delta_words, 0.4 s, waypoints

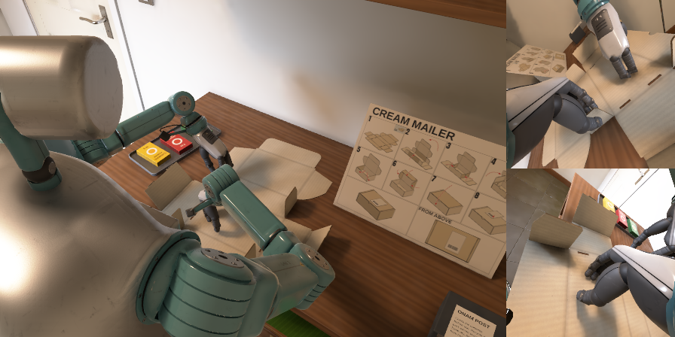R -135 828 692, 6 99 -13, -41 15 90, 32, tips 15 21 124, 21 67 124, 5 70 124. L -131 783 848, 2 100 3, -86 0 51, 13, tips 15 -31 124, 21 -60 125, 4 -59 125. Base. Camera 847, -2 68 74, 100 3 0

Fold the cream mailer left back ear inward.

R right 3 down 13 near 5 tipnear 2 tipright 1 open 11t500500500i501515502m499507503 L away 1 tipaway 0 close 13t500494500i500509500m500508500 B500500500
